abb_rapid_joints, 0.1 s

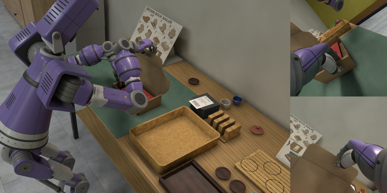R joints 86 17 -53 112 2 -88 54, 606 5 1088, 56 4 -83, 83 5 56, 7, tips 15 38 125, 21 56 126, 4 63 125, -13 57 122. L joints 56 29 -19 93 79 -89 -59, 488 124 860, 1 -17 -99, -7 98 -17, 9, tips 15 -34 124, 21 -58 125, 4 -57 126, -13 -60 121. Torso joints 420. Base. Camera -261 -1156 1894, 47 64 -60, 82 -57 4
T_ROB_R: MoveAbsJ [85.7,16.6,-52.8,112.2,2.1,-88.5,53.6], vmax, fine, tool0;
T_ROB_R: g_MoveTo 6.7;
T_ROB_R: Set_thumb [14.8,37.8,125.4];
T_ROB_R: Set_index [21.0,56.4,125.9];
T_ROB_R: Set_middle [4.1,62.7,125.3];
T_ROB_R: Set_ring [-12.6,57.3,122.4];
T_ROB_L: MoveAbsJ [55.9,28.8,-18.6,92.8,78.7,-88.8,-58.9], vmax, fine, tool0;
T_ROB_L: g_MoveTo 8.7;
T_ROB_L: Set_thumb [15.0,-33.9,124.4];
T_ROB_L: Set_index [21.3,-58.0,125.4];
T_ROB_L: Set_middle [4.0,-57.2,125.8];
T_ROB_L: Set_ring [-12.7,-60.0,121.3];
Set_torso [420.0];
Set_base [0.0,0.0,0.0];

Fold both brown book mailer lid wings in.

T_ROB_R: MoveAbsJ [81.8,19.4,-57.1,115.8,-10.1,-82.4,58.5], vmax, fine, tool0;
T_ROB_R: g_MoveTo 0.0;
T_ROB_R: Set_thumb [16.9,56.8,118.4];
T_ROB_R: Set_index [20.0,47.4,122.0];
T_ROB_R: Set_middle [4.1,57.7,123.3];
T_ROB_R: Set_ring [-12.6,53.3,120.4];
T_ROB_L: MoveAbsJ [55.8,28.8,-18.7,92.6,78.6,-88.7,-59.1], vmax, fine, tool0;
T_ROB_L: g_MoveTo 4.7;
T_ROB_L: Set_thumb [15.0,-32.9,124.4];
T_ROB_L: Set_index [21.3,-53.0,125.4];
T_ROB_L: Set_middle [3.9,-57.2,124.8];
T_ROB_L: Set_ring [-12.7,-56.0,121.3];
Set_torso [421.0];
Set_base [0.1,0.1,0.0];
